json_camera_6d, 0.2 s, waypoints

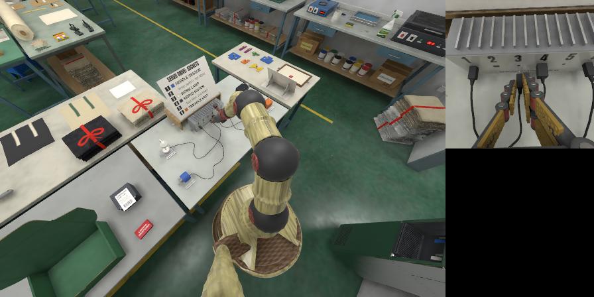R -77 -219 1175, -43 4 90, 68 -64 36, 12. Base. Camera 992, 0 -49 -87
{"arm": {"position": [-0.077, -0.219, 1.175], "rotation": [-0.590, -0.769, -0.247, 0.682, -0.638, 0.358], "gripper": 0.012}, "base": [0.000, 0.000, 0.000]}

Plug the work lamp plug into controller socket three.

{"arm": {"position": [-0.079, -0.218, 1.174], "rotation": [-0.600, -0.759, -0.252, 0.670, -0.649, 0.361], "gripper": 0.000}, "base": [0.000, 0.000, 0.000]}
